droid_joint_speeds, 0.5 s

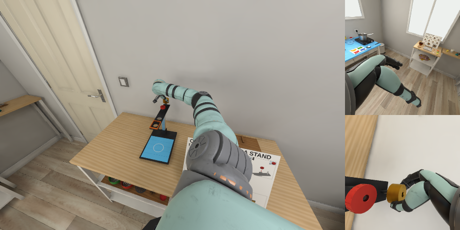R joints 37 78 -35 64 61 -76 44, 460 -711 291, -28 -47 -84, 86 -51 0, 38, tips 12 13 104, 18 64 105, 3 64 105. L joints 10 144 11 121 -97 56 -58, 433 300 602, 64 -40 -65, -43 -89 13, 81, tips 13 10 103, 18 -89 104, 3 -89 105. Torso joints 427. Base. Head -60 37. Camera 37 -78 724, 40 -69 -60, -87 -50 0

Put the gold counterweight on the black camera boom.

[-0.03, -0.03, -0.01, -0.01, -0.04, 0.04, 0.02, 0.71, 0.000, 0.000, 0.000, 0.000, 0.000, 0.000, 0.000, 0.000, 0.000, 0.00, 0.00, 0.00, 0.00, 0.00, 0.00, 0.00, 0.00, 0.000, 0.000, 0.000, 0.000, 0.000, 0.000, 0.000, 0.000, 0.000, 0.000, 0.000, 0.000, 0.000, 0.00, 0.00]
